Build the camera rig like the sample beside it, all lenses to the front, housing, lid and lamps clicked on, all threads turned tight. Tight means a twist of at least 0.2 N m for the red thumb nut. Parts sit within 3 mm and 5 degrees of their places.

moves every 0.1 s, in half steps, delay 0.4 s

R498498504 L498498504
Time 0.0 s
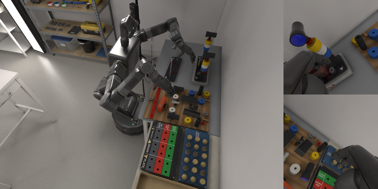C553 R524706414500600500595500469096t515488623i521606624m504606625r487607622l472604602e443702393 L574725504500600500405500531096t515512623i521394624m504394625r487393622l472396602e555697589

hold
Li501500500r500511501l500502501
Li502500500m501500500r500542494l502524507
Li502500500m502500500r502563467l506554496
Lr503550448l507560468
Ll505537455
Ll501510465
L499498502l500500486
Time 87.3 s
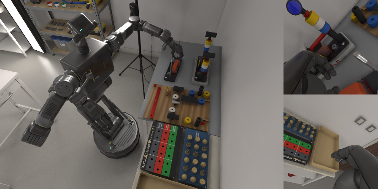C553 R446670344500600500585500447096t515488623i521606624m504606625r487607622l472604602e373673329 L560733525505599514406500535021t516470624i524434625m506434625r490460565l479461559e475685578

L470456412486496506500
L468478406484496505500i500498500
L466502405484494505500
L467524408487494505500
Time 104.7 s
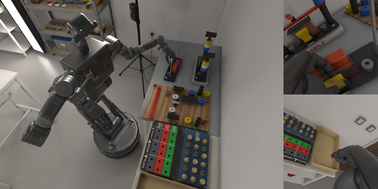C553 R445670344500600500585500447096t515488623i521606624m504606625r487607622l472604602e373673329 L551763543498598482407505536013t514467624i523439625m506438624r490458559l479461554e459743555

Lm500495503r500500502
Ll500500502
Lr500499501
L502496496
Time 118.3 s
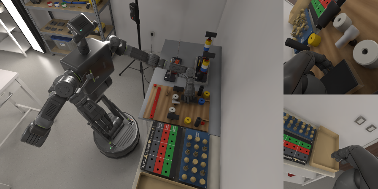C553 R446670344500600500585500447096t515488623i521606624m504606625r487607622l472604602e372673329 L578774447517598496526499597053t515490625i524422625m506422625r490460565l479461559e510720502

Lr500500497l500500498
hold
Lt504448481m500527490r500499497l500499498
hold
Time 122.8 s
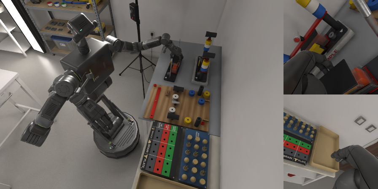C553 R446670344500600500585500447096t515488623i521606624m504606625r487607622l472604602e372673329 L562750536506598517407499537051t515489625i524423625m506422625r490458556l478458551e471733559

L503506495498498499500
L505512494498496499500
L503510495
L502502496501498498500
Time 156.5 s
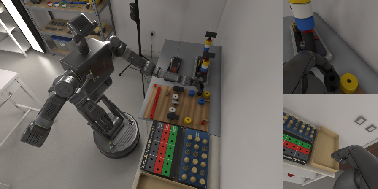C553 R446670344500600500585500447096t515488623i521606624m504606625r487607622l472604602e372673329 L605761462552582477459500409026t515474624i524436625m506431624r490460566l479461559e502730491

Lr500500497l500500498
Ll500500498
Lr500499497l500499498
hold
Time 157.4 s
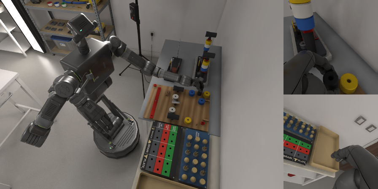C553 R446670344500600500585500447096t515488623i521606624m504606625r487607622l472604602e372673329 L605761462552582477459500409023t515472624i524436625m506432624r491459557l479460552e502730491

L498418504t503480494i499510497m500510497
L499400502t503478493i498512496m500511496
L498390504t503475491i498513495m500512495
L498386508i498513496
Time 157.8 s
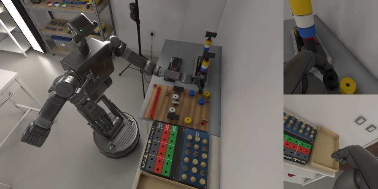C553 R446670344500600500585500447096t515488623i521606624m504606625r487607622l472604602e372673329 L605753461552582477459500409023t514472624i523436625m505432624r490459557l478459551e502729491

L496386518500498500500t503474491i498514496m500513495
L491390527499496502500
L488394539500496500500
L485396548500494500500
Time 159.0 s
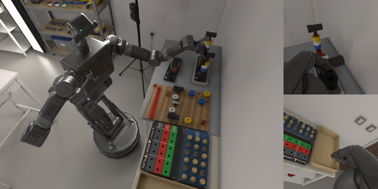C553 R446670344500600500585500447096t515488623i521606624m504606625r487607622l472604602e372673329 L599691481554582481466500406022t514472624i523437625m506433624r490457556l478458551e514708494

L467488607502488501500
L467496607502488501500e492520538
L466498606500488500500e491524527
L467500602500488500500e491520527
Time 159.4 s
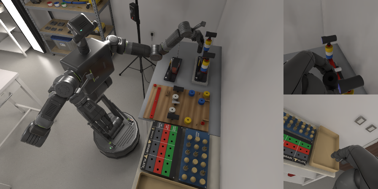C553 R446670344500600500585500447096t515488623i521606624m504606625r487607622l472604602e372673329 L593680500555582484473500404022t514472624i523437625m506433624r490457556l478458551e517703504

L466500604500488500500e489516539
L466504604500488500500e489516530
L466512604502488501500e491520509
L467520602502488501500e493524492
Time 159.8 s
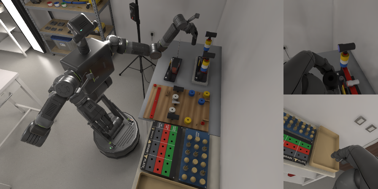C553 R446670344500600500585500447096t515488623i521606624m504606625r487607622l472604602e372673329 L587680522556582489481500402022t514472624i523437625m506433624r490457556l478458551e515707513

L469528599500488500500e493524483
L469536599500488500500e492524480
L472542589502488501500e489526495
L474546579502490501500
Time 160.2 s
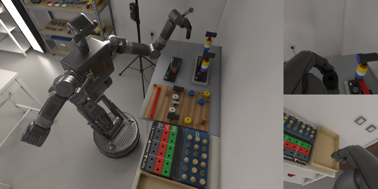C553 R446670344500600500585500447096t515488623i521606624m504606625r487607622l472604602e372673329 L580682544557582494489500401022t514472624i523437625m506433624r490457556l478458551e513711518

L481548556502492501500
L488546530
L496532509500498500500
hold
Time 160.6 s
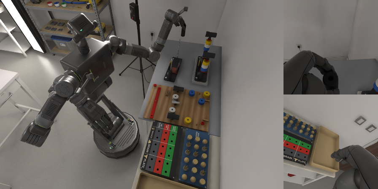C553 R446670344500600500585500447096t515488623i521606624m504606625r487607622l472604602e372673329 L574690564557582499497500400022t514472624i523437625m506433624r490457556l478458551e511716516

hold
hold
hold
hold
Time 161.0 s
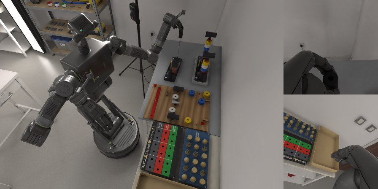C553 R446670344500600500585500447096t515488623i521606624m504606625r487607622l472604602e372673329 L573698571557582500500500400022t514472624i523437625m506433624r490457556l478458551e508722518

hold
L497496501
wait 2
L498506499500500504500t505474491i498513495m499514494
L500514500501500507500
L500518500
L500516500
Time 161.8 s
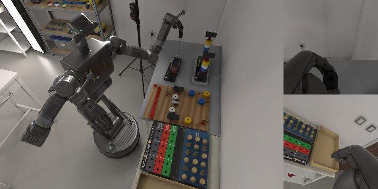C553 R446670344500600500585500447096t515488623i521606624m504606625r487607622l472604602e372673329 L573698571557582500500500400022t514472624i523437625m506433624r490457556l478458551e508722518

L498514499
L498514499
hold
L498502499
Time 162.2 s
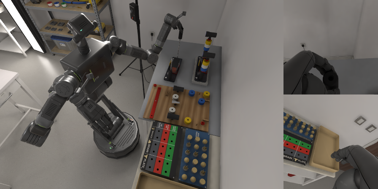C553 R446670344500600500585500447096t515488623i521606624m504606625r487607622l472604602e372673329 L573701571554584501500501400022t515472624i523437625m505433624r490457556l478458551e507723518

hold
hold
L498510499
L498526499t503474491
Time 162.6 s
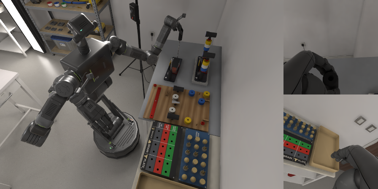C553 R446670344500600500585500447096t515488623i521606624m504606625r487607622l472604602e372673329 L573704571554584501500501400022t515472624i523437625m505433624r490457556l478458551e506725517

L496534498
L496530500
L497516501
L498510499501500503500
hold
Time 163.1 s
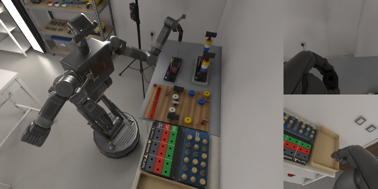C553 R446670344500600500585500447096t515488623i521606624m504606625r487607622l472604602e372673329 L573707571554584501500501400022t515472624i523437625m505433624r490457556l478458551e505727517

L500500500499500502500
hold
Lt502474491i499512496
hold
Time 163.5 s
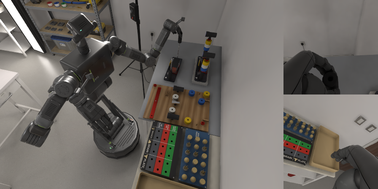C553 R446670344500600500585500447096t515488623i521606624m504606625r487607622l472604602e372673329 L572711570554584501500501400022t515472624i523438625m505434624r490457556l478458551e503730516

hold
L497514501
L497536501
L498560499
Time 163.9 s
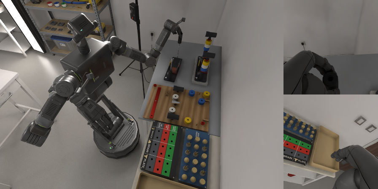C553 R446670344500600500585500447096t515488623i521606624m504606625r487607622l472604602e372673329 L573712571553585501500501400022t515472624i524438625m505434624r490457556l478458551e503730516

L498574499
L498584499e459544493
L497586501
L497588501
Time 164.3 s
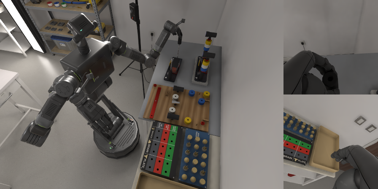C553 R446670344500600500585500447096t515488623i521606624m504606625r487607622l472604602e372673329 L573715571553585501500501400021t515472624i525438625m505433624r490457556l478458551e501732515

L496588498
L498584499
L497582501
L496570498
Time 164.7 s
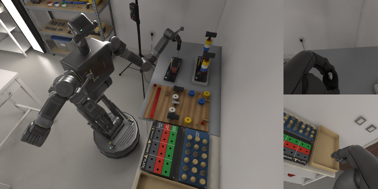C553 R446670344500600500585500447096t515488623i521606624m504606625r487607622l472604602e372673329 L573732571553585501500501400021t515472624i525438625m505433624r490457556l478458551e493741513

L498550499500500500500
L498534499
L497520501t502480494i498509497m500510496
Lt500493498i499503499m500503499
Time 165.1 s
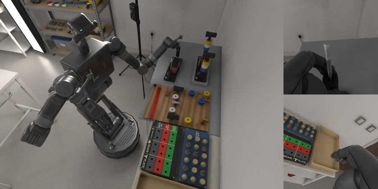C553 R446670344500600500585500447096t515488623i521606624m504606625r487607622l472604602e372673329 L573751571553585501500501400021t515472624i525438625m505433624r490457556l478458551e486747510

Lt500501500i500499500m500499500
L498498499t500501500i500499500m500499500
Lt500501500i500499500m500499500
Lt500502500i500498500m500498500
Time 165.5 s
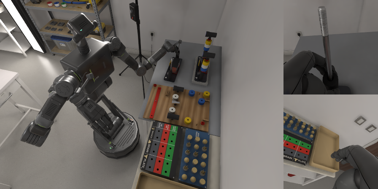C553 R446670344500600500585500447096t515488623i521606624m504606625r487607622l472604602e372673329 L573760571553585501500501400022t515472624i525438625m505433624r490457556l478458551e483750510

Lt499506500i500493500m500494500r500501501l500501501
Lt500508500i500490500m500491501r500501502
L500496500t500506500i499492500m501494501r500502506l501502505
Lm501499500r500501504l501501504
Lr500503504l501501506
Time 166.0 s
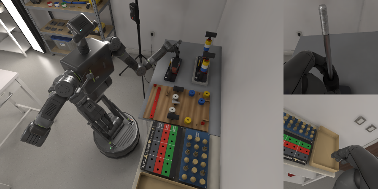C553 R446670344500600500585500447096t515488623i521606624m504606625r487607622l472604602e372673329 L573760571553585501500501400027t515475624i525435625m505431624r490457556l478458551e483750510

Lm500501500r500502503
Lt500499500r500501503l500501503
Lt500499500
Lr500499501l500500501
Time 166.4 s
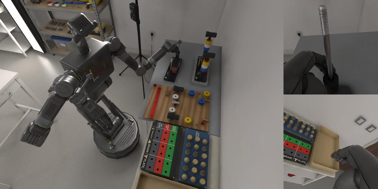C553 R446670344500600500585500447096t515488623i521606624m504606625r487607622l472604602e372673329 L573759570553585501500501400043t515482624i524425625m506423625r490459561l479460555e483750510

Lr500499501
Lr500499501
L491494500r500499501
L475490501r500500501
L455482500
L436474499e464522500
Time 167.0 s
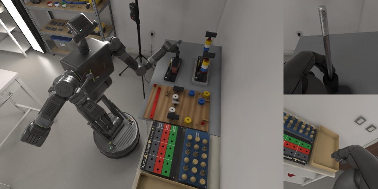C553 R446670344500600500585500447096t515488623i521606624m504606625r487607622l472604602e372673329 L573759571553585501500501400042t515482624i524425625m506424625r490460565l478461559e483750510

L437462500
L453452499
L476448499
L491454500
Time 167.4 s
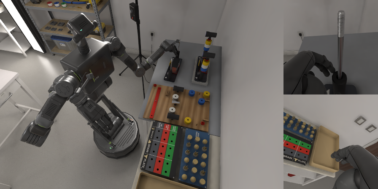C553 R446670344500600500585500447096t515488623i521606624m504606625r487607622l472604602e372673329 L566757570553585501500501400042t515482624i524425625m506424625r490460566l479461559e480751509

L500468500
L500484500
hold
hold
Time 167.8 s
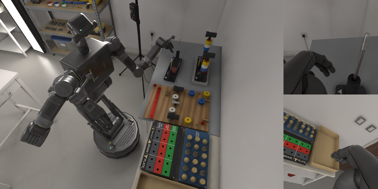C553 R445670344500600500585500447096t515488623i521606624m504606625r487607622l472604602e372673329 L558747570553585501500501400042t515482624i524425625m506424625r490460566l479461559e477753509

hold
hold
hold
L500500500
hold
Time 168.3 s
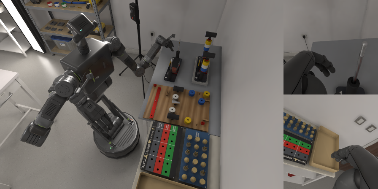C553 R446670344500600500585500447096t515488623i521606624m504606625r487607622l472604602e372673329 L558744570553585501500501400042t515482624i524425625m506424625r490460566l479461559e479752510

L500500500
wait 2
B500499500
B502491500
B505478500
B509463500
B512453500
B512450500
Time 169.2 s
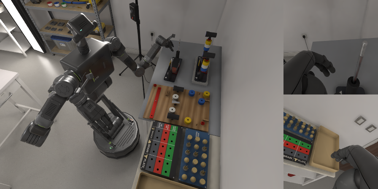C553 R446670344500600500585500447096t515488623i521606624m504606625r487607622l472604602e372673329 L558745570553585501500501400042t515482624i524425625m506424625r490460566l479461559e479752510

B511455501
B508467501
B504484500
hold
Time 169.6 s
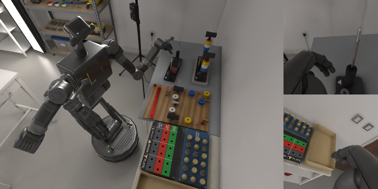C553 R441669332500600499585500447096t515488623i521606624m504606625r487607622l472604602e367673316 L553745558553585500500500400042t515482624i524425625m506424625r490460566l479461559e475752497

hold
hold
hold
hold
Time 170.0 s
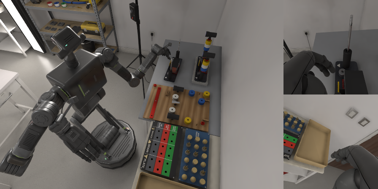C553 R436671314500600501585500447096t515488623i521606624m504606625r487607622l472604602e364672302 L548743541553585501500502400042t515482624i524425625m506424625r490460566l479461559e470752483

hold
hold
hold
hold
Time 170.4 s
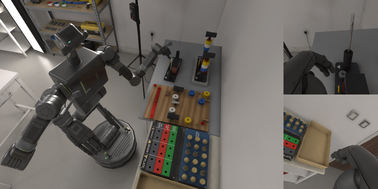C553 R437669319500600499585500447096t515488623i521606624m504606625r487607622l472604602e364673303 L549745545553585500500500400042t515482624i524425625m506424625r490460566l479461559e470752484

hold
Li500499500
Lt500505501i499494501m500507497
Lt500515502i496483502m499521485
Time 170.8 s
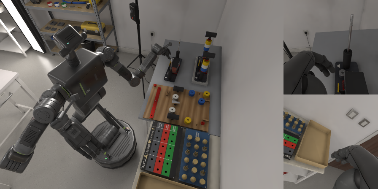C553 R437670317500600500585500447096t515488623i521606624m504606625r487607622l472604602e363673303 L549744543553585501500501400042t515482624i524425625m506424625r490460566l479461559e470752483

Lt500524500i495476500m499530465
Lt500524498i494478497m500523458
Lt500516497i495487496m501510471
Lm501501485
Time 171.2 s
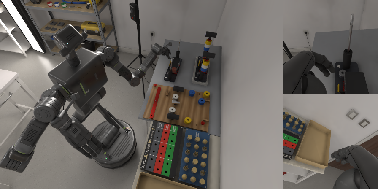C553 R437670317500600500585500447096t515488623i521606624m504606625r487607622l472604602e363673303 L549745544553585501500501400043t515483624i524423626m506426624r490460566l479461559e470752483

Lm501500494
hold
hold
hold
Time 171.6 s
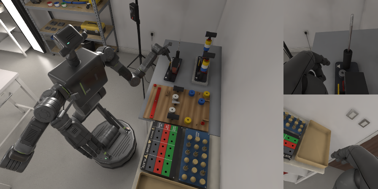C553 R437670317500600500585500447096t515488623i521606624m504606625r487607622l472604602e363673303 L549745544553585501500501400068t515510624i517396624m506457581r490460566l479461559e470752483

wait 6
L478492500
L454484498
L439480492499504502500
L436480482500512504500t500492501i499510502
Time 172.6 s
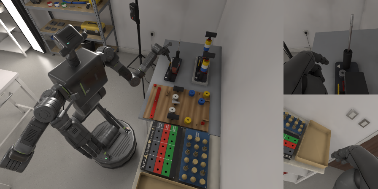C553 R437670317500600500585500447096t515488623i521606624m504606625r487607622l472604602e363673303 L549745544553585501500501400072t515512623i515394623m507457575r490460566l479461559e470752483

L443486461501522507500t500486501i499516502
L459494442502532510500t500486500i500517496
L474502431501540512500t500488494i500513490e466514501
L484506429503542513500t500487486i501512483
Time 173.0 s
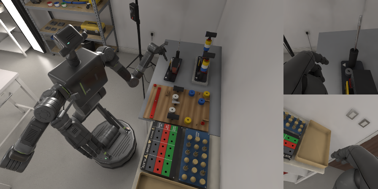C553 R437670317500600500585500447096t515488623i521606624m504606625r487607622l472604602e363673303 L539742543553585499498501400071t515512623i515395623m507457575r490460566l479461559e467754483

L488508425503544513500t501489484i501508487
L490506426503542513500t500496491i501503493
L488506425505542513500t500498497i500499500
L490506426505542512500t500495498i500503499m500500498r500500499l500500499
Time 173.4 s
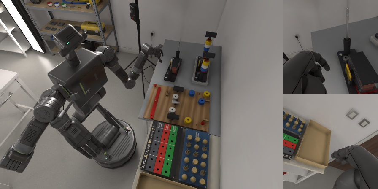C553 R437670317500600500585500447096t515488623i521606624m504606625r487607622l472604602e363673303 L531741530545589489474501403041t515493621i515417617m507457575r490460566l479461559e460757482

L490508426506542510500t500498498i500501500m500500499r499500500l501500500
L490508426508544511500t500497499i500503499e479506510
L490508426509542509500t501491498i501508498m500500497r500499498l500500498e475506532
L489510428509542509500t500500499i500499500m500500501r501500500l500500501e472504553
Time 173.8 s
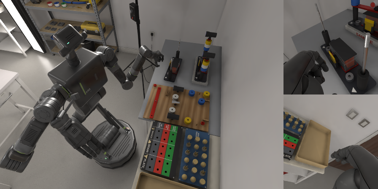C553 R437670317500600500585500447096t515488623i521606624m504606625r487607622l472604602e363673303 L528743514532593480446501416031t516485609i516422608m507457575r490460566l479461559e455759481

L488514425509542509500r500500501l500500501e473502554
L488516425510542507500i499495501e480500532
L489518423508542506500t500502500e485502522
L489520423509542504500e489498535
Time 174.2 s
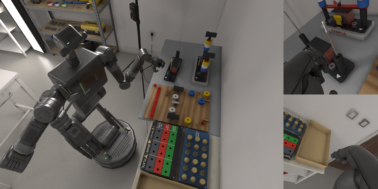C553 R437670317500600500585500447096t515488623i521606624m504606625r487607622l472604602e363673303 L525745498519596479423501436020t516478606i517429606m507457572r490460565l479461558e450760483

L489520423511542505500e493496532
L488520425512542504500e496496516
L488520425510542503500
L486522424511542501500
